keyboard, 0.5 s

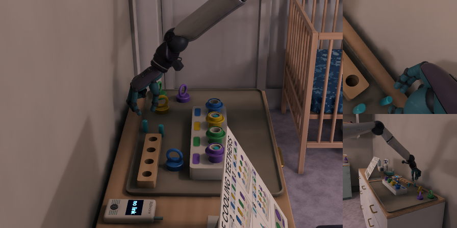R -108 750 1391, 1 100 -1, -96 0 -29, 31, tips 15 24 125, 23 69 125, 6 70 126, -10 40 66, -21 39 60. Base. Camera 839, -2 48 87, 100 4 0

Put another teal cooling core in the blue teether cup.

> a2 f3 w1 e1
